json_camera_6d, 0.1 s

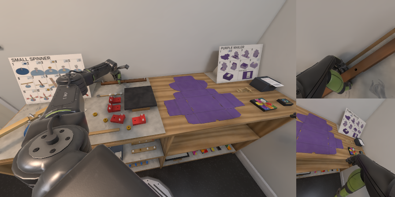R 534 103 335, 0 72 69, 45 -62 65, 96, tips 15 -12 123, 21 106 124, 4 106 125, -13 107 122, -28 104 102. L -247 -150 862, 0 72 69, 17 68 -71, 34, tips 15 -22 124, 21 -71 126, 4 -71 125, -12 -71 122, -28 -75 109. Base. Head 35 44. Camera 513, 0 -72 -69
{"right": {"position": [0.534, 0.103, 0.335], "rotation": [-0.894, -0.312, 0.322, 0.448, -0.618, 0.646], "gripper": 0.096, "thumb": [0.015, -0.012, 0.123], "index": [0.021, 0.106, 0.124], "middle": [0.004, 0.106, 0.125], "ring": [-0.013, 0.107, 0.122], "little": [-0.028, 0.104, 0.102]}, "left": {"position": [-0.247, -0.150, 0.862], "rotation": [0.985, -0.121, 0.121, 0.171, 0.682, -0.712], "gripper": 0.034, "thumb": [0.015, -0.022, 0.124], "index": [0.021, -0.071, 0.126], "middle": [0.004, -0.071, 0.125], "ring": [-0.012, -0.071, 0.122], "little": [-0.028, -0.075, 0.109]}, "base": [0.000, 0.000, 0.000], "head": [0.619, 0.760]}

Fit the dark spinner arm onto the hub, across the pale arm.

{"right": {"position": [0.534, 0.102, 0.335], "rotation": [-0.894, -0.312, 0.321, 0.448, -0.618, 0.646], "gripper": 0.096, "thumb": [0.015, -0.012, 0.123], "index": [0.021, 0.106, 0.124], "middle": [0.004, 0.106, 0.125], "ring": [-0.013, 0.107, 0.122], "little": [-0.028, 0.104, 0.102]}, "left": {"position": [-0.247, -0.149, 0.862], "rotation": [0.985, -0.120, 0.122, 0.171, 0.680, -0.713], "gripper": 0.025, "thumb": [0.015, -0.026, 0.124], "index": [0.021, -0.064, 0.126], "middle": [0.004, -0.066, 0.125], "ring": [-0.012, -0.066, 0.122], "little": [-0.027, -0.070, 0.109]}, "base": [0.000, 0.000, 0.000], "head": [0.618, 0.760]}
